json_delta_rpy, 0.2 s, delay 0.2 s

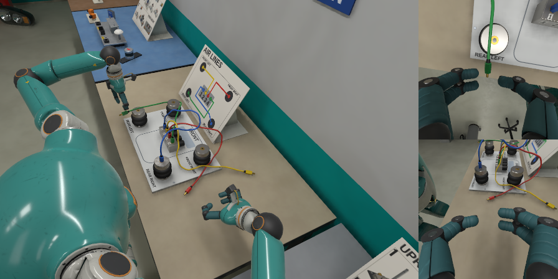R 408 -76 948, -15 80 -58, 98 19 0, 30, tips 0 -24 130, 12 23 130, -12 23 130. L 254 533 918, 4 1 -100, 14 -99 -1, 30, tips 0 24 129, 12 -23 131, -12 -23 131. Base. Camera 162 -477 1668, 33 63 -70, 91 -41 6

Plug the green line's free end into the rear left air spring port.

{"left": {"position": {"x": 4.9, "y": 1.8, "z": -15.7}, "rotation": {"roll": 0.1, "pitch": -1.4, "yaw": -0.5}}}
